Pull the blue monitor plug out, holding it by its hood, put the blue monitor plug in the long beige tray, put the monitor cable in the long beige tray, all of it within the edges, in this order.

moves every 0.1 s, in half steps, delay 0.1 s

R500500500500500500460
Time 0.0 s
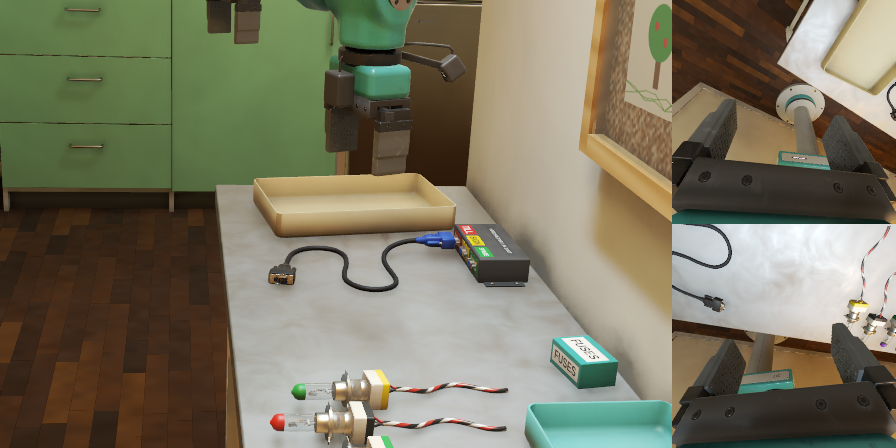C518 R511583560500600500549500413094 L461574702500600500549500413094

R504506511500502500460
R512512530500504500460
R522522554500508500467
R532530573500512500500
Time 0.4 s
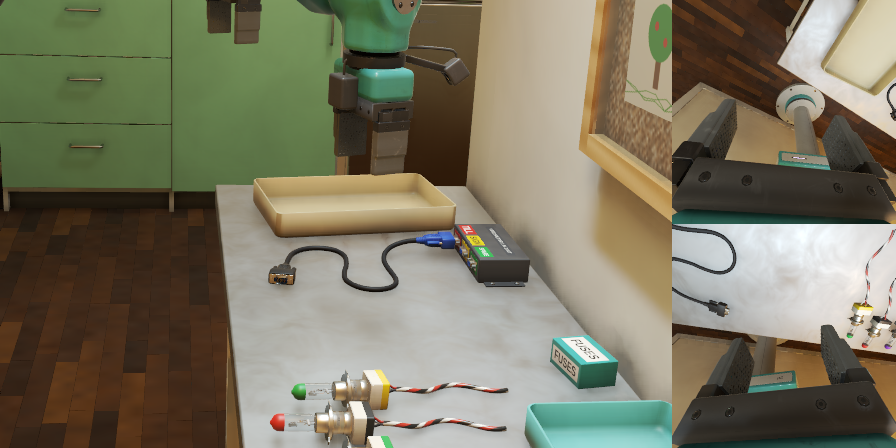C518 R514585566500600500546500411065 L461573702500600500549501413094

R536538585500514500500
R538538588500516500500
R536538589502516499500
R536538589502514499500
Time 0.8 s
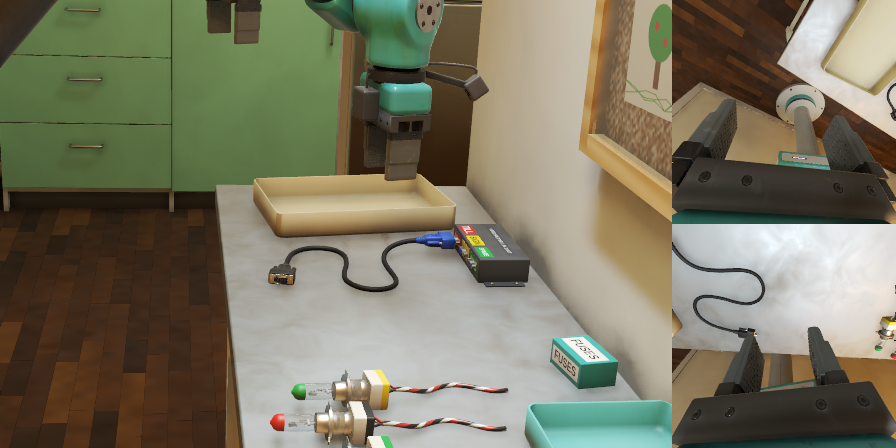C518 R522593585499600500536500407050 L461574702500600500549501413094

R537536586499514498500
R538538588499514498500
R535538587502514499500
R537538586502514499500
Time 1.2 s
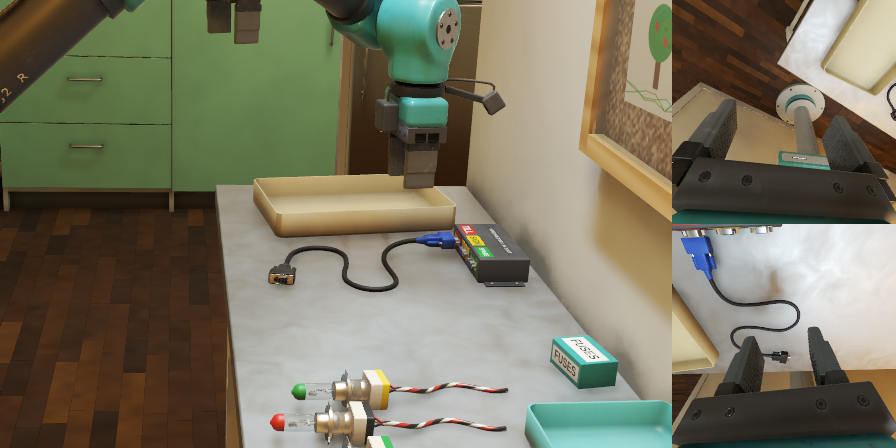C518 R530602604499600500526500403050 L461574702500600500549501413094

R537538586500514500500
R536542589500514500500
R533548582501510497500
R533554577501508497500
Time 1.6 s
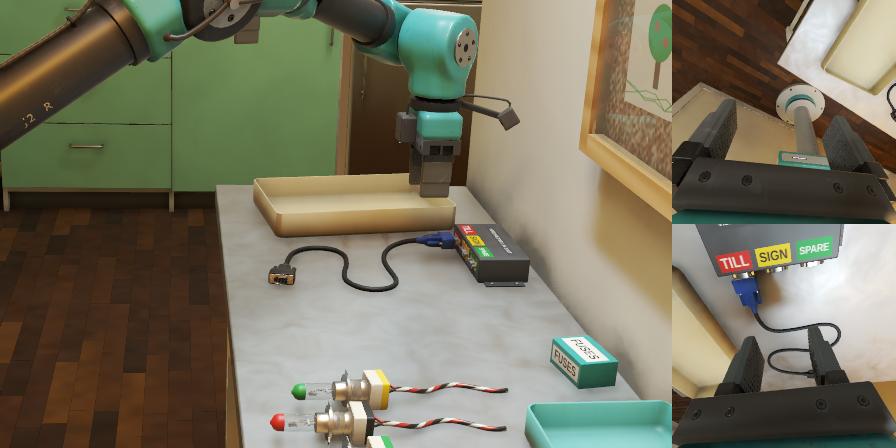C518 R537611623500600500516500401050 L461574702500600500549501413094

R526550559
R518540540
R511524522
hold
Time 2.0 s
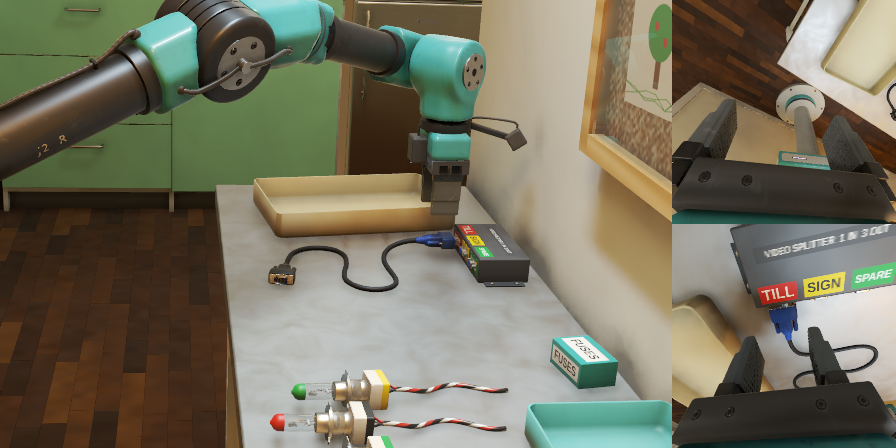C518 R542619632500600500514500401050 L461574702500600500549501413094

hold
R500504500
R505518496
R508534493
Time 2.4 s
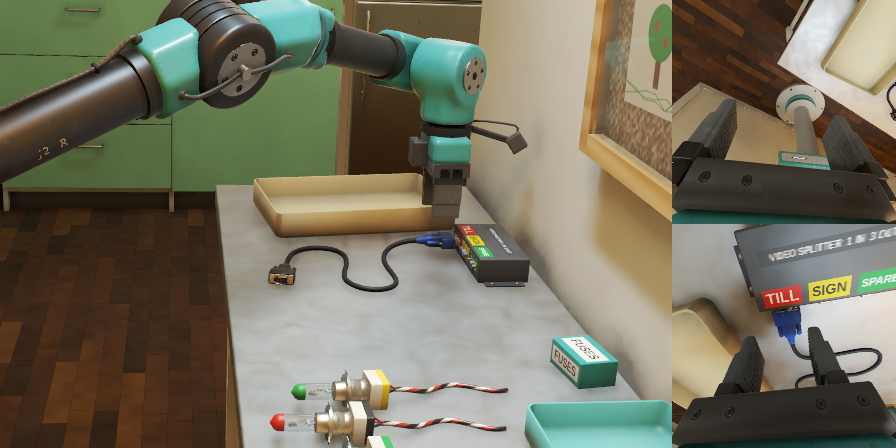C518 R542621632500600500514500401050 L461574702500600500549500413094

R509542494
R504540499
R502536499
R500530500
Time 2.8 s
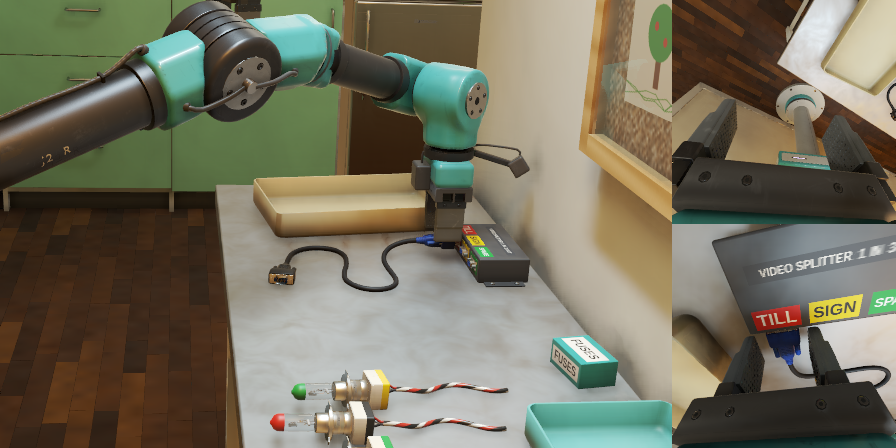C518 R543629631500600500514500401050 L461574702500600500549500413094

R500518500
R500518500501500502495
hold
hold
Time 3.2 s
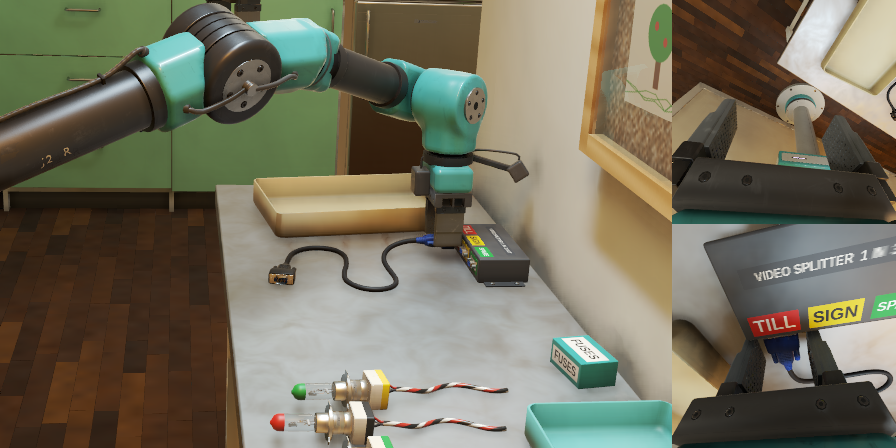C518 R543629631501600499514499401046 L461573701500600500549500413094

hold
R499516503503500503460
R499516503503500503460
R498516505503498503460
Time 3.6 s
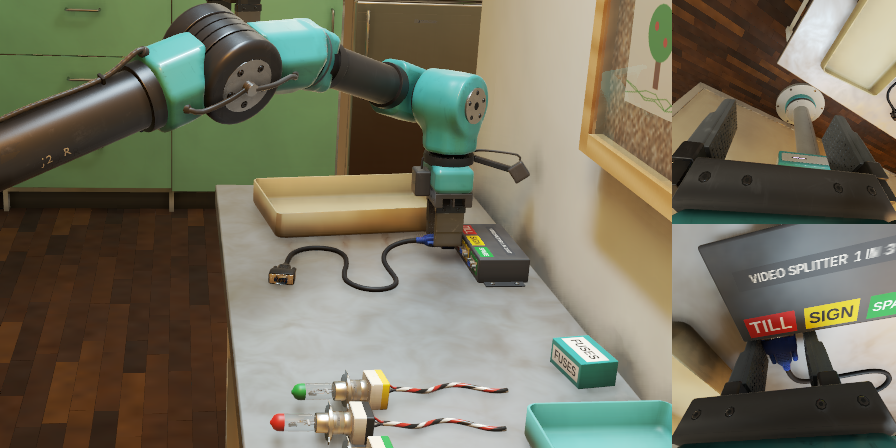C518 R543630631501600499513499401034 L461574702500600500550500413094

hold
R498514501
hold
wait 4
R496508500
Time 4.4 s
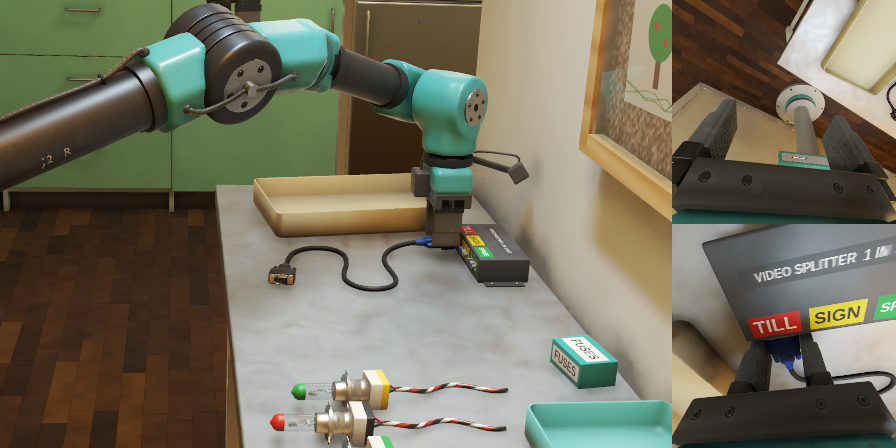C518 R543630631501600500513500401033 L461573702500600500549500413094

R491504499
R484502498
R477502496
R475502497
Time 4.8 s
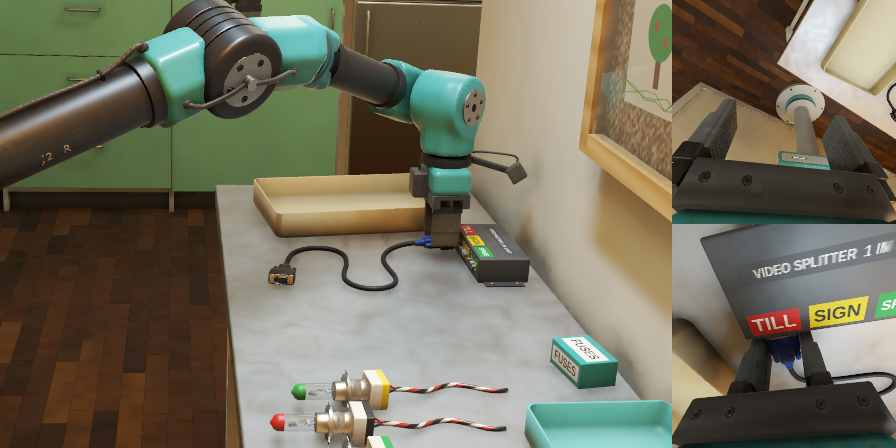C518 R541630631501600500514500401033 L461574702500600500549500413094

R481502497
R489500500
hold
R500498500
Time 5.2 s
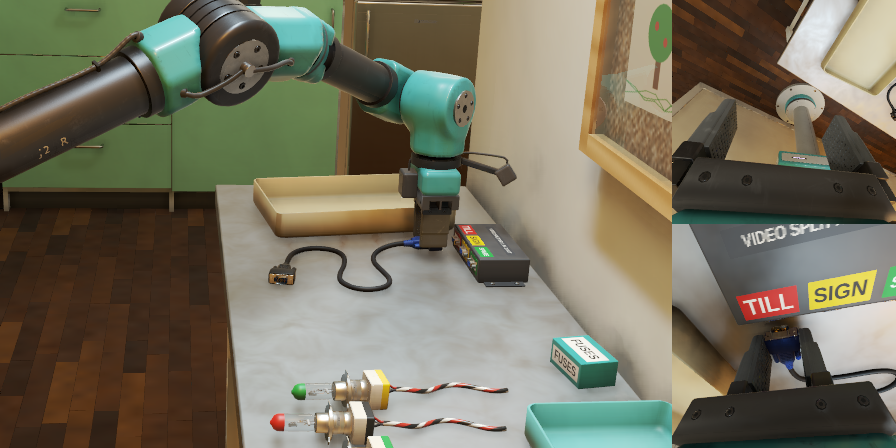C518 R539630631500600500514500401033 L461574702500600500549500413094

hold
R500500500
hold
R497490503500498500500
R490470508502494499500
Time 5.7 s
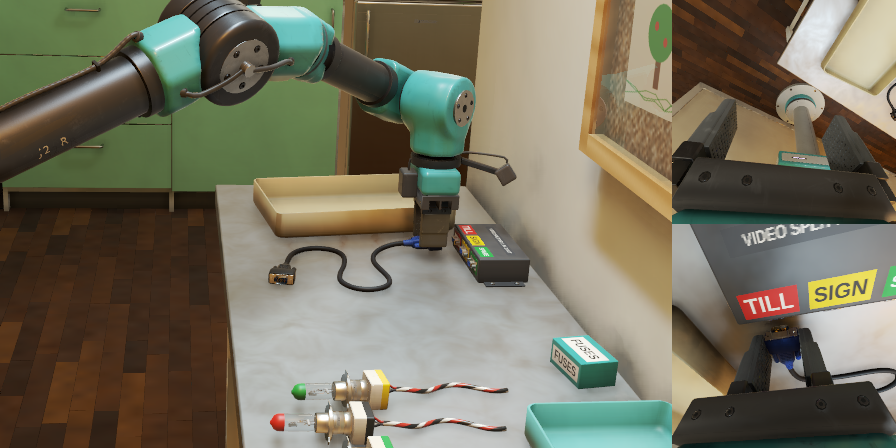C518 R538630631500600500514500401033 L461574702500600500549500413094

R480450519502484499500
R467438531499474498500
R458444545497464499500
R451466556500456500500
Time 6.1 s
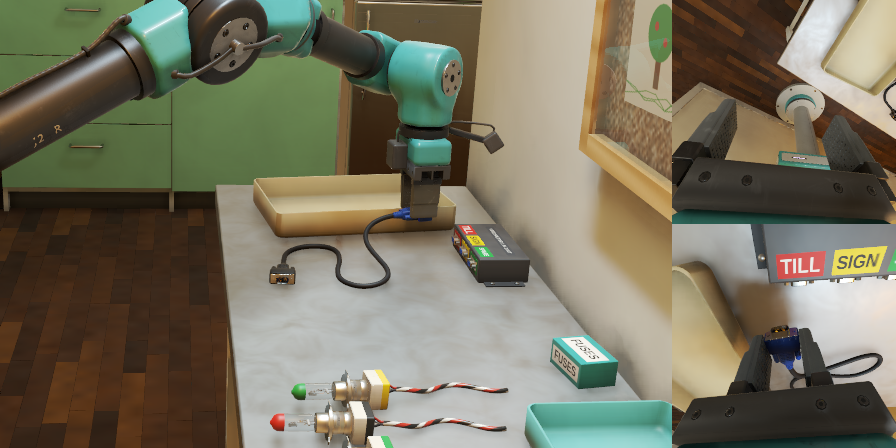C518 R532618637501600500533500405033 L461573702500600500549500413094

R451490561501452502500
R451500561500450500500
R452506562500448500500
R452508562500450500500
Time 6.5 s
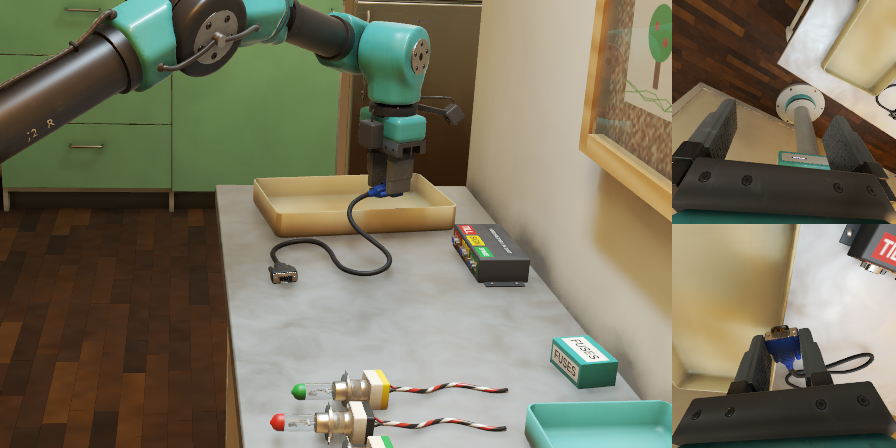C518 R521617651500600501565500424033 L461574702500600500549501413094

R452508562500450500500
R451506561500450500500
R453506560500450500500
R455508559500452500500
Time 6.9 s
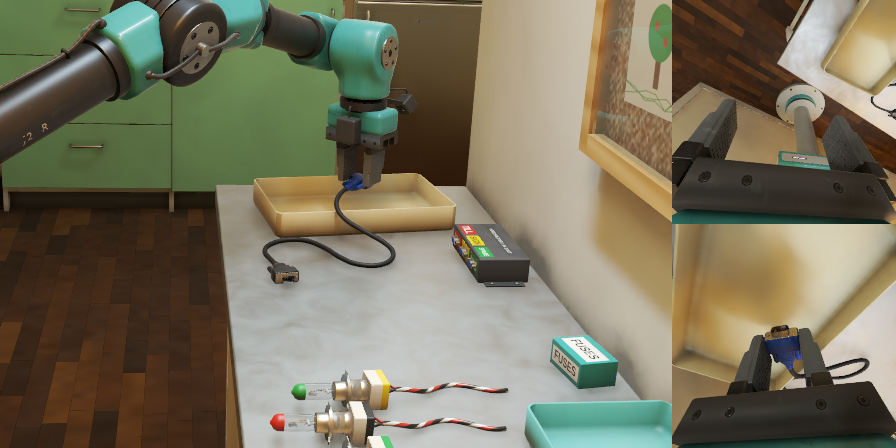C518 R511618664500600501589500454033 L461574702500600500549501413094

R463508552500460500500
R472506537500472500500
R483502522500482500500
R493500509
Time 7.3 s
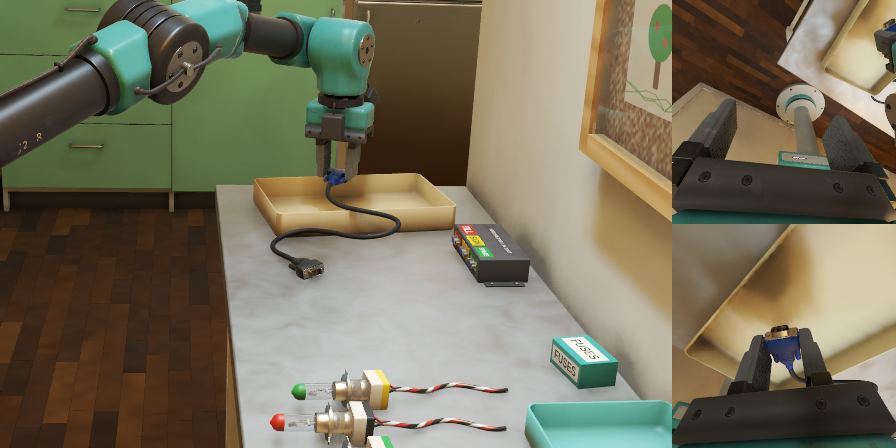C518 R504620672500600500597500475033 L461574702500600500549500413094

hold
hold
R491514506500502500500
R481530512500504500500
